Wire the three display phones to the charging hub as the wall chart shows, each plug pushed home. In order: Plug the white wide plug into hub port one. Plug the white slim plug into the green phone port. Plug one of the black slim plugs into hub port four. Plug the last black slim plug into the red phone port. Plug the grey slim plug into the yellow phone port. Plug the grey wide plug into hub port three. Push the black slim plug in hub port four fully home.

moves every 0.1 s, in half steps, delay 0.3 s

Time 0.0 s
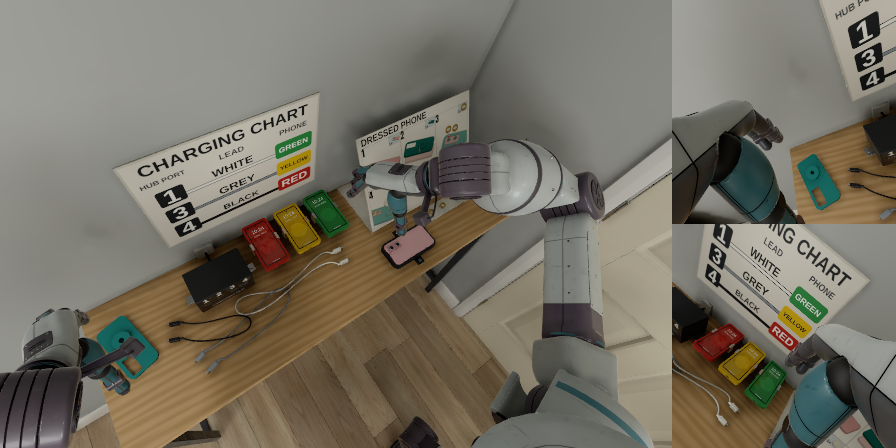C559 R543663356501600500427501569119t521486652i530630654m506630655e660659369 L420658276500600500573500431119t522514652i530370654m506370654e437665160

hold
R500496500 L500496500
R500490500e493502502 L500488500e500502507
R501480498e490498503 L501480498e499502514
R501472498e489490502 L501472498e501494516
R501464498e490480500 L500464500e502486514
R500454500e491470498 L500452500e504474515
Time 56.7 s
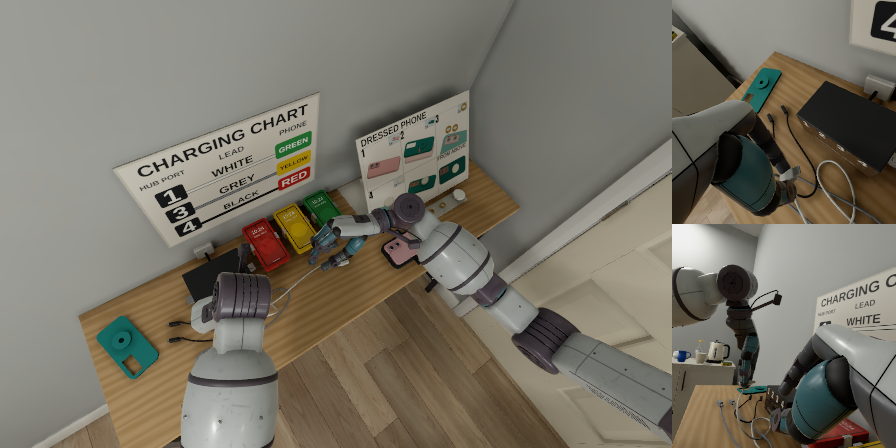C559 R513697338441562448425434506009t521537653i523578655m509554593e646697295 L464703305526595515594471518002t522458653i524426654m509445579e486671189

R477502481495498506500e499496507 L533490522470514480500e481418567
R479496485496498507500e492494504 L532486521471514479500e479404566
R478498482495496509500e481500492 L532486521472512477500e488404565
R477500478496496507500 L532492521474512476500e500414570
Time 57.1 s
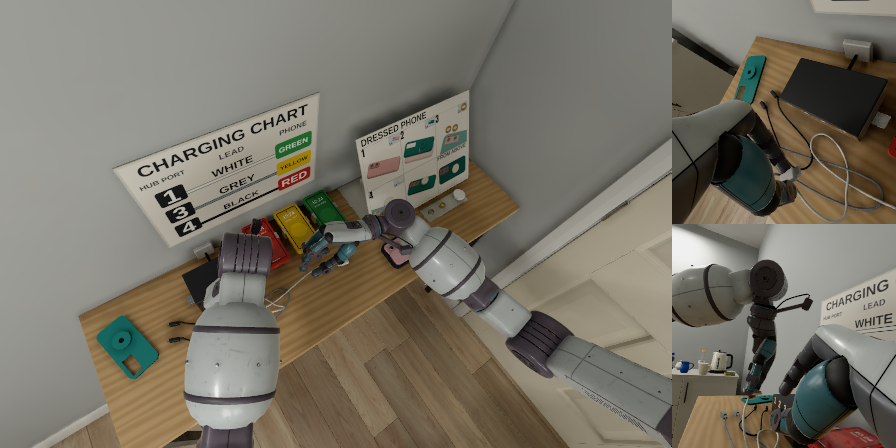C559 R508697333440557445428431507009t521537653i523578655m509554593e642698293 L472701308539592490591463517002t522458653i525426654m509445579e485661205

R477498481495498506500 L532492521474512476500e511422571
R477496484496498507500 L530488520478510477500e516430568
R486500489 L520492514486506486500e514458543
hold
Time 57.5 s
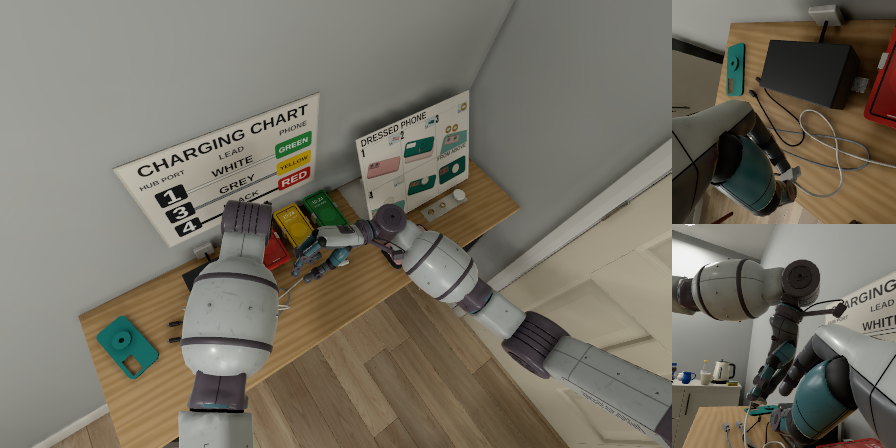C559 R503696330438552442432427507009t521537653i523578655m509554593e639697293 L480698312551580467586452517002t522458653i525426654m509445579e483643219

R500498500500500500500 Lt501490497i501508497m500499500
Lt500494499i500505499
Lt500495499i500504499m500500501
Lm500501502
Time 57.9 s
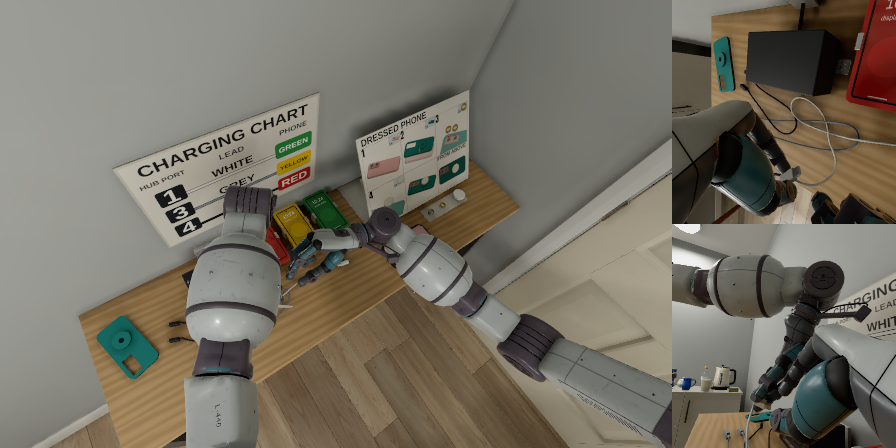C559 R500696327437549440434425508009t521537653i523578655m509554593e636698291 L484696314557569456581445519002t522458653i525426654m509445579e486633229

R500502500
L500502500m500500502
R501500498 L500502500
hold
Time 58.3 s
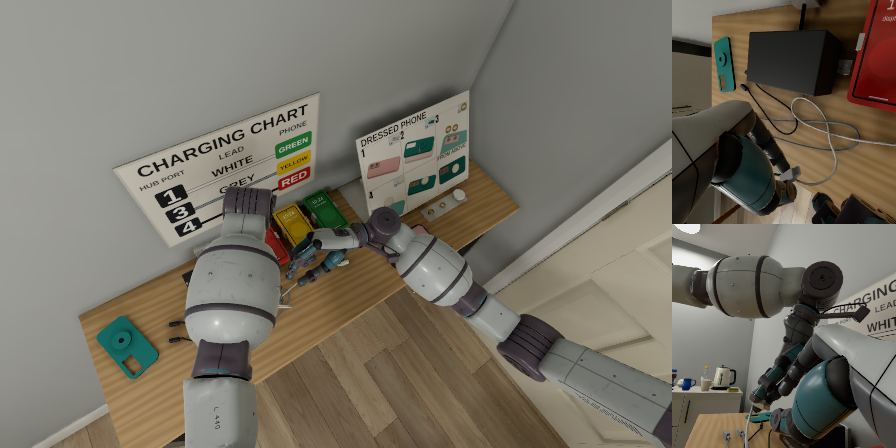C559 R500695327437549440434425508009t521537653i523578655m509554593e636698291 L484696314557570456581445519002t521458653i524426655m509445580e486633229

hold
hold
R495508493489506504500
R490514487481512508500
R487518479475516508500
